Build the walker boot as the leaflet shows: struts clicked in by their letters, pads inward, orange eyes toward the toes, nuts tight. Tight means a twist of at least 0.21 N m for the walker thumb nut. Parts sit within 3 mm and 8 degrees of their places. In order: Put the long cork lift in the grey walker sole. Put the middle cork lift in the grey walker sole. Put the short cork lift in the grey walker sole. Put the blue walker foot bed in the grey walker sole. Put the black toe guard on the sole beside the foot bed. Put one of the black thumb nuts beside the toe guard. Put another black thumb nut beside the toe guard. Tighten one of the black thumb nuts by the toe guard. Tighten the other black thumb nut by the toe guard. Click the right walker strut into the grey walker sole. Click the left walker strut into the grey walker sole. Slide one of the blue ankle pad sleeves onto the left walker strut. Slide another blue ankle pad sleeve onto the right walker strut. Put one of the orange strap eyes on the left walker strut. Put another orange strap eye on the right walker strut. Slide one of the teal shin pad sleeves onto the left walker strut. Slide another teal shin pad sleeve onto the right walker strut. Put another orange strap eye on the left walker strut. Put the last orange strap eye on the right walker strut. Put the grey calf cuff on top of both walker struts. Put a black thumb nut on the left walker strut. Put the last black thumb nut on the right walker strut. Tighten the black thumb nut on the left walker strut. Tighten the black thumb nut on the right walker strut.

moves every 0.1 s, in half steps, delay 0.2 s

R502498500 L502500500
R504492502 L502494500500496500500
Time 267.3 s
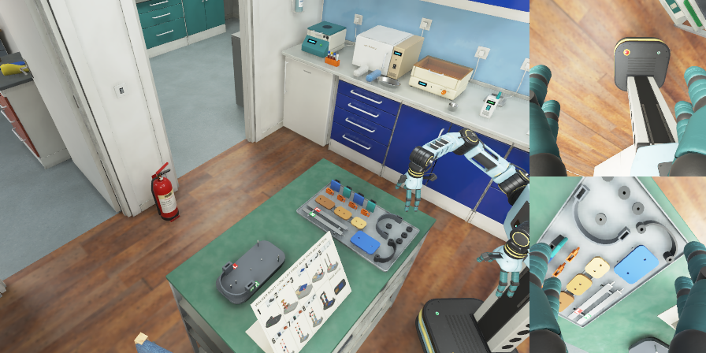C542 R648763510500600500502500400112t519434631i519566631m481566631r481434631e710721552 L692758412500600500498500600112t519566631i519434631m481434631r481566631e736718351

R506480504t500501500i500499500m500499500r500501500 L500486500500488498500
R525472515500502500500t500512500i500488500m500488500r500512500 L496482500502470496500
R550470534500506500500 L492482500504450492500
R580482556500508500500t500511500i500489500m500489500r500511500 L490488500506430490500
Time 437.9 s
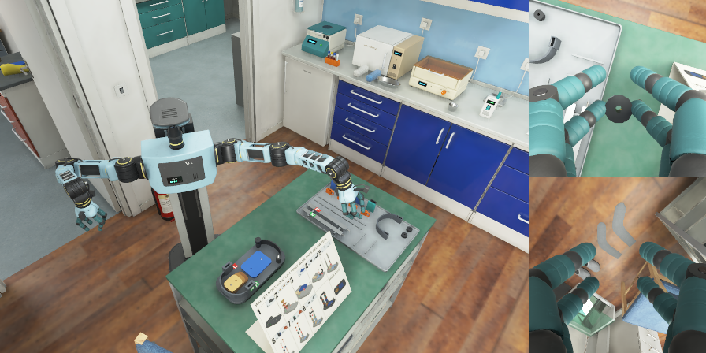C542 R316784487500600500600500503037t519474631i519527631m481527631r481473631e273755545 L589757481544587476453500412020t518518631i519482631m481482631r481520632e513734546

Lr500475489
hold
hold
L496486504500502500500m500521492r500475488
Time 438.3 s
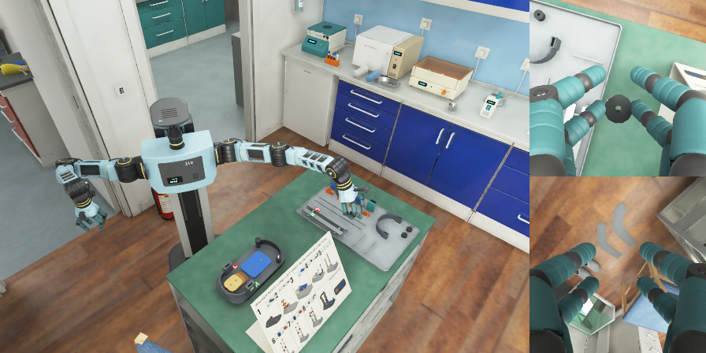C542 R316784487500600500600500503037t519474631i519527631m481527631r481473631e273755545 L589757482544587476453500412020t518518631i519482631m481482631r481519631e513734546

L490476508500504500500
L467474517500516500500m500521492r500475488
L441484525500528500500
L412508538500542500500m500522491r500476489
L394530547500552500500
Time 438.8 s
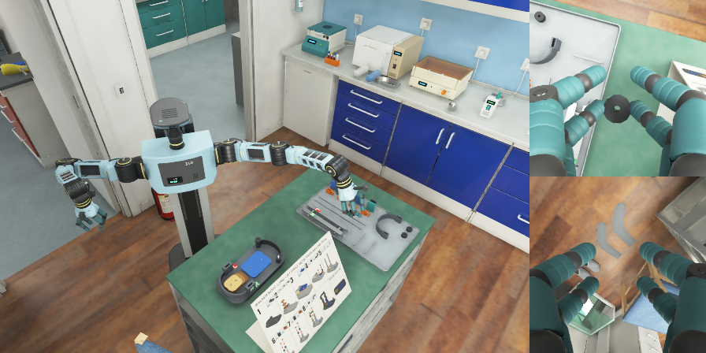C542 R316784487500600500600500503037t519474631i519527631m481527631r481473631e273755545 L586754482543587475449500414020t518518631i519482631m481481632r481518631e517734553

L380548549500560502500
L374556542500564502500m500523490
L370560530500568504500r500477490
L371562514500570504500
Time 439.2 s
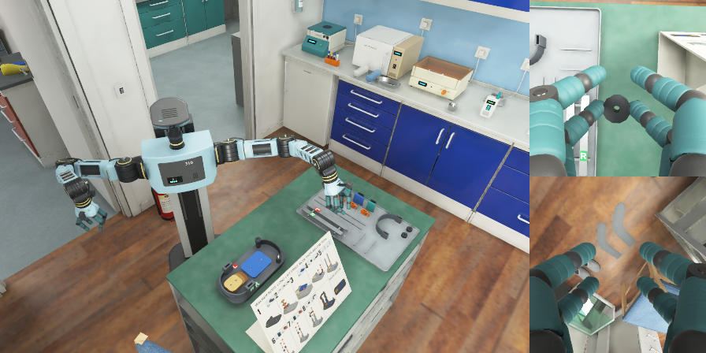C542 R316784487500600500600500503037t519474631i519527631m481527631r481473631e273755545 L572758488537586465430501429020t518518631i519482631m481481632r481518630e522741571

L372566498502572504500
L375566484502572504500
L377566470502572504500m500523489
L382564457500570504500r500477491
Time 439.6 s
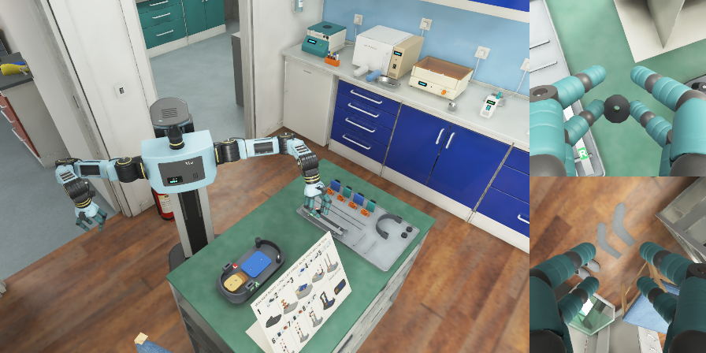C542 R316784487500600500600500503037t519474631i519527631m481527631r481473631e273755545 L551768490522586454408501460020t518518631i519482631m481481632r481518631e523748585

L389564441500568502500
L395562427500566502500
L402562417500564502500e501482426
L406562414500562502500m500523490
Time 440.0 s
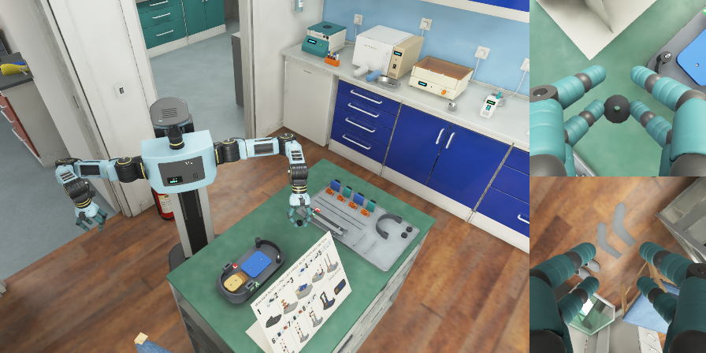C542 R316784487500600500600500503037t519474631i519527631m481527631r481473631e273755545 L529780482500587450400501503020t518518631i519482631m481481631r481519631e523749582

L419566422498554502500
L435570437498544500500
L456564458498530500500
L475554477498518500500
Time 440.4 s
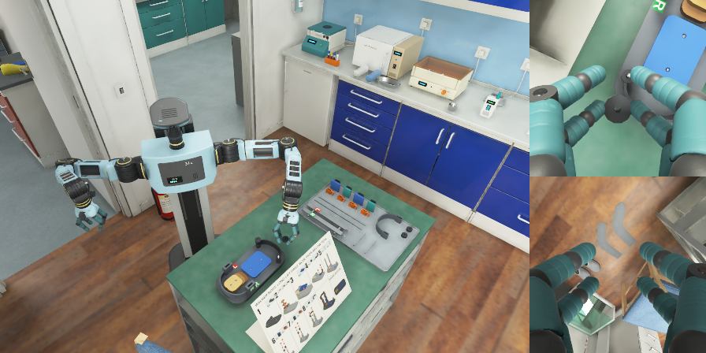C542 R316784487500600500600500503037t519474631i519527631m481527631r481473631e273755545 L514790468483587454406500535020t518518631i519482631m481481631r481519631e523747569

L488534491
hold
hold
hold
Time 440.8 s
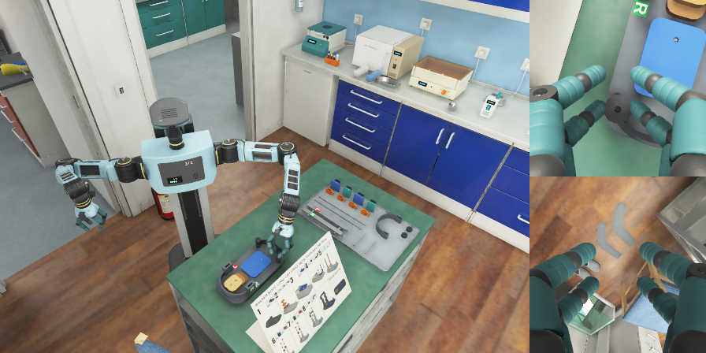C542 R316784487500600500600500503037t519474631i519527631m481527631r481473631e273755545 L510799464478587455411500545020t518518631i519482631m481481631r481519631e522749565

L500500502r500476490
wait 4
L502500502
hold
hold
Lm500523491
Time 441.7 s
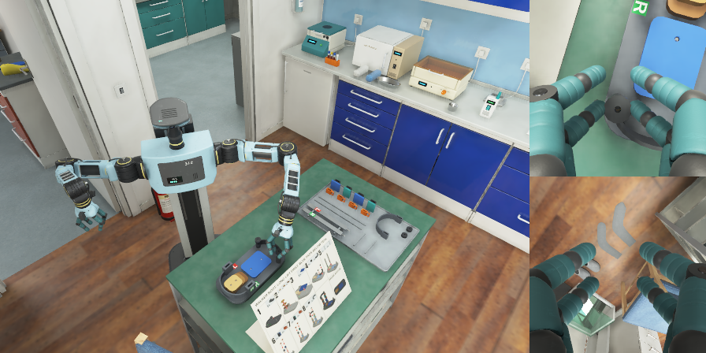C542 R316784487500600500600500503037t519474631i519527631m481527631r481473631e273755545 L510799464478586455411500545020t518518631i519482631m481481631r481519631e522749565

hold
Lr500476489
L498500502
L498504502
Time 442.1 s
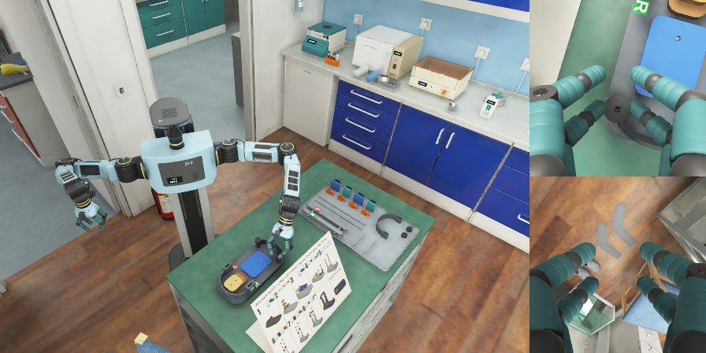C542 R316784487500600500600500503037t519474631i519527631m481527631r481473631e273755545 L510799464478586455411500545020t518518631i519482631m481481631r481518631e522749565

L498510500
L498516502
L500520502m500524490
L500520502r500477490
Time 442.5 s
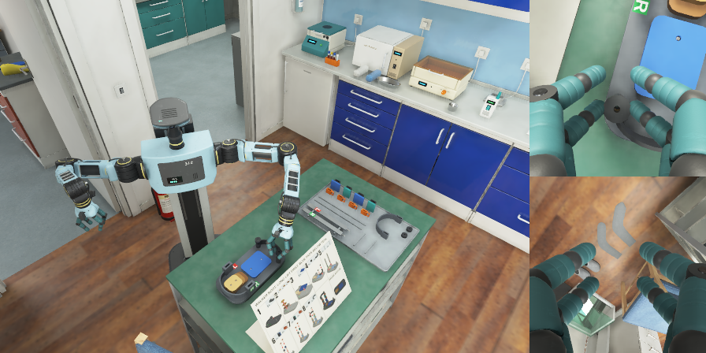C542 R316784487500600500600500503037t519474631i519527631m481527631r481473631e273755545 L510800464478586455411500545020t518518631i519482631m481481631r481518631e522749565

L500516502
hold
hold
hold
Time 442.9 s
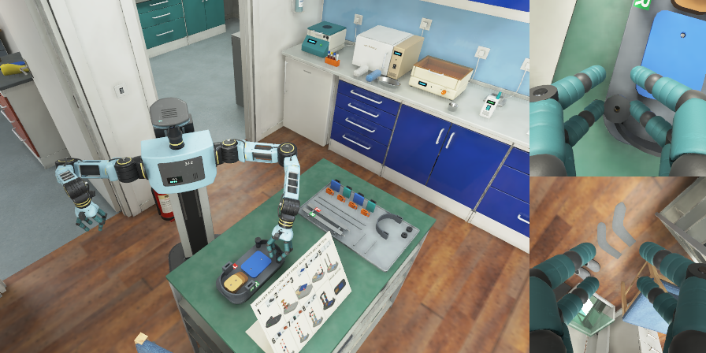C542 R316784487500600500600500503037t519474631i519527631m481527631r481473631e273755545 L510803464478586455411500545020t518518631i519482631m481481631r481518631e522750565

L500500502
Lm500524489
hold
L500504502
L500508502t500505500i500495500m500520491r500482491
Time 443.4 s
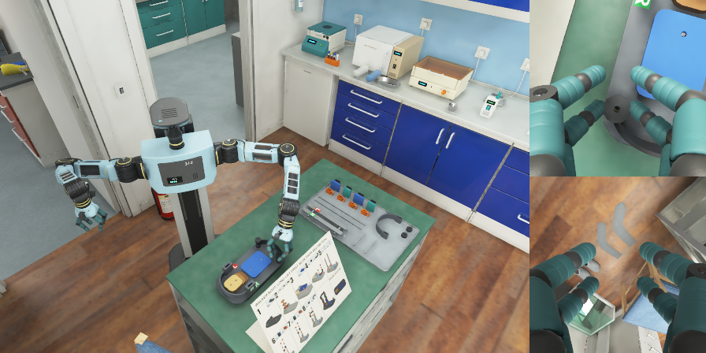C542 R316784487500600500600500503037t519474631i519527631m481527631r481473631e273755545 L510804464478586455411500545020t518518631i519482631m481481631r481518631e522750565

L500508502t500509500i500491500m500515492r500487493
Lt500508500m500514492r500488493
Lm500512493r500489494
Lm500510495r500490495
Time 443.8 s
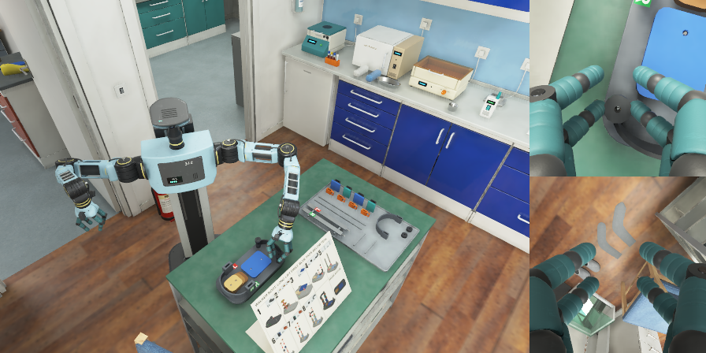C542 R316784487500600500600500503037t519474631i519527631m481527631r481473631e273755545 L510805464478587455411500545031t518524631i519477631m481481630r481519630e522750565

Lm500509496r500492496
Lm500507497r500493497
Lm500506498r500494498
Lm500504498r500495498
Lm500503499r500496499
Lm500501499r500498499
Lm500501500r500499500
Lm500499500r500500501
Lm500498501r500501501
Lm500497501r500502501
